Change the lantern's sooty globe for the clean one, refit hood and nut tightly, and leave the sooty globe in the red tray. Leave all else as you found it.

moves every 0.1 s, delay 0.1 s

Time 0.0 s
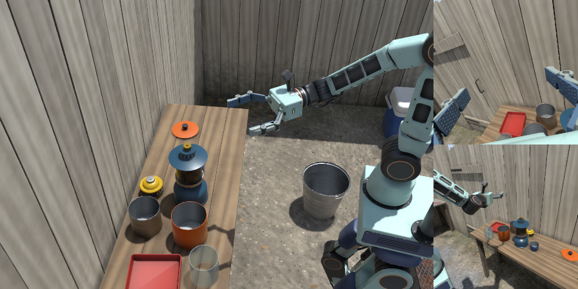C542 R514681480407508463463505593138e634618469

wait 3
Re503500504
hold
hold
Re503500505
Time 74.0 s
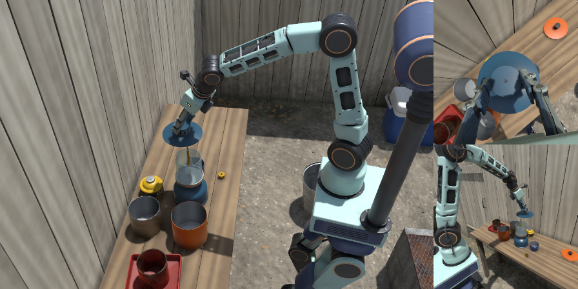C542 R471720520463590524555500583056e575622490

R508530488
R503529496
R500523500
R500517500
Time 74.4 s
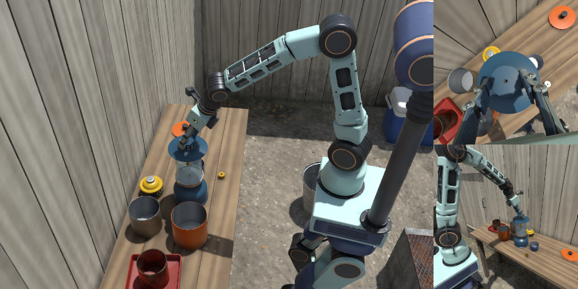C542 R475732515464590523554500584056e575622489

R500508500
hold
hold
R500502500
R499504500
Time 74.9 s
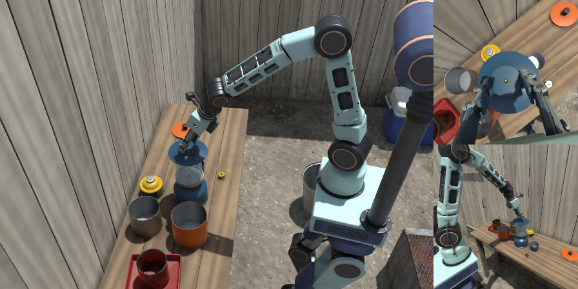C542 R474735515464590523554500584056e572623490

R499506500
R500507500
R500507500
R500507500
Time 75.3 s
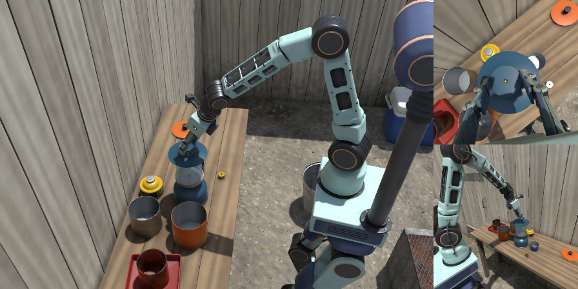C542 R474738515464590523554500584056e571623491

R500506499
R500506500
R500504500
R500502500
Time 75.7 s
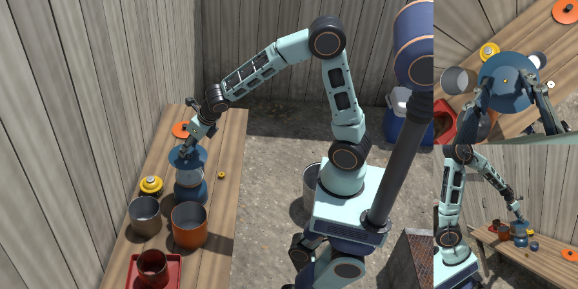C542 R474741515464590523554500584056e569624491

hold
hold
R500501500500500500516
hold
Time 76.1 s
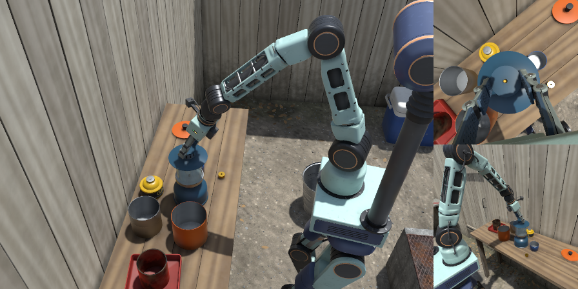C542 R474742515464590523554500584056e568624491

hold
hold
hold
hold
R501482500
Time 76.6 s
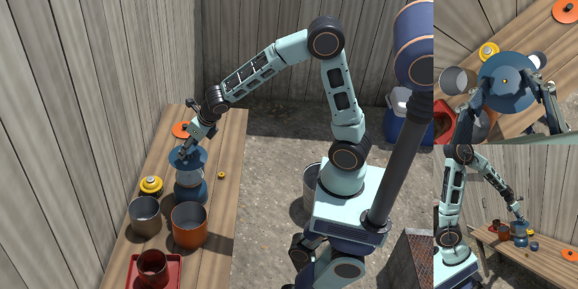C542 R474742515464590523554500584072e568624491

R503465503499501499483
R515463513497504495500
R526473524493507491500
R533485530490509489500
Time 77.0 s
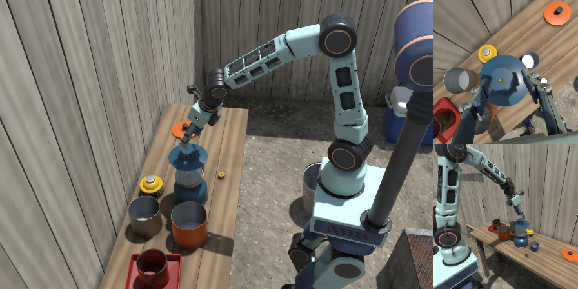C542 R478729519469593521557500582058e575622490

R536497532489509488500
R535511532490510488500
R532525530491509488500
R527538525493507490500
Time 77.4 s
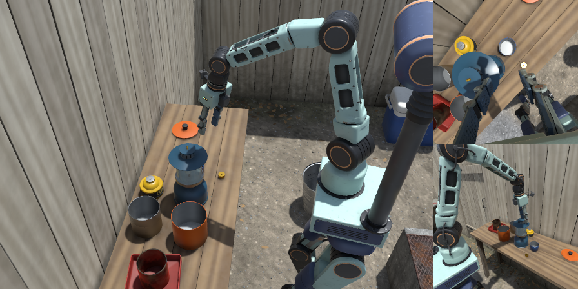C542 R493730532487599510568502573055e577622495

R520547518495506493500
R514551512497504495500
R510552509498503497500
R507554507498502498500
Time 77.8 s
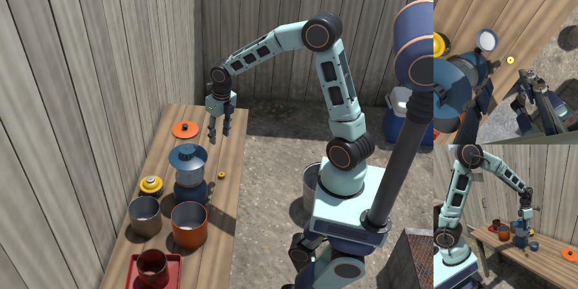C542 R502750539497600502573501568055e570628506

R505553505499501498500
R503552503500501499500
R502548502500501500500
R502542501
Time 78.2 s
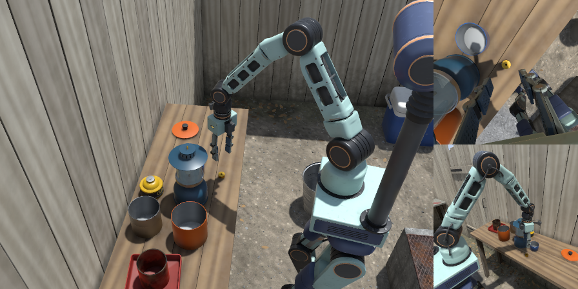C542 R504774541500600500575500566055e559637516

R501536500500500500500
R500529500
R500522501
R500512500
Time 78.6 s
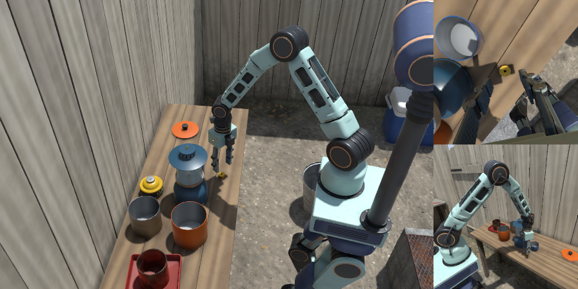C542 R504788541500600500575500566055e552645522

R500503500
hold
hold
R499509501500501500487
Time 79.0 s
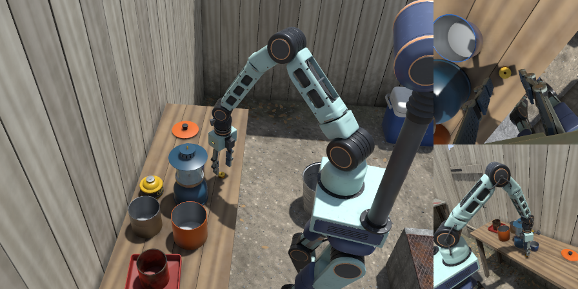C542 R504790541500600500575500566055e550647523

R498519501500502500500
R498521501500502500500
R499518500
R500513500
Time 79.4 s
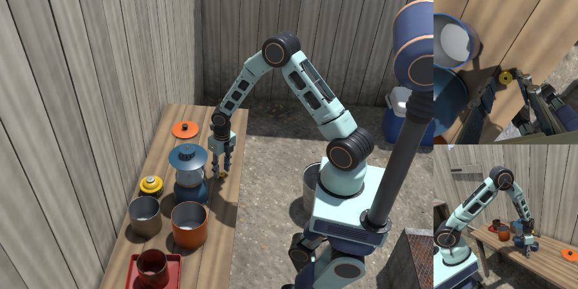C542 R504797542500600500577500564042e547651525

R500510500
R500505500
R500502500
hold
